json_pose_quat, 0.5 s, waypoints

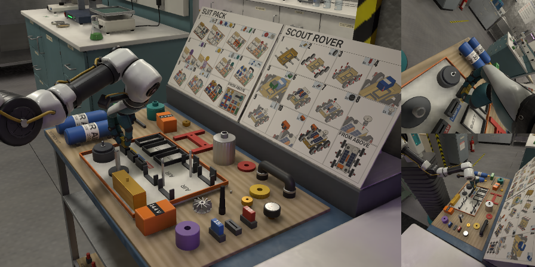R 560 -155 38, 9 0 -100, 16 99 1, 17, tips 15 32 124, 23 60 124, 3 68 125, -10 43 56, -22 42 51. Base. Camera -161 -941 535, 73 54 -42, 59 -81 0
{"arm": {"position": [0.560, -0.155, 0.038], "rotation": [0.046, 0.083, 0.995, 0.002], "gripper": 0.017, "thumb": [0.015, 0.032, 0.124], "index": [0.023, 0.060, 0.124], "middle": [0.003, 0.068, 0.125], "ring": [-0.010, 0.043, 0.056], "little": [-0.022, 0.042, 0.051]}, "base": [0.000, 0.000, 0.000]}

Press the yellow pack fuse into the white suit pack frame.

{"arm": {"position": [0.560, -0.155, 0.041], "rotation": [0.048, 0.084, 0.995, 0.003], "gripper": 0.025, "thumb": [0.015, 0.027, 0.123], "index": [0.023, 0.064, 0.124], "middle": [0.004, 0.073, 0.125], "little": [-0.021, 0.042, 0.051]}}
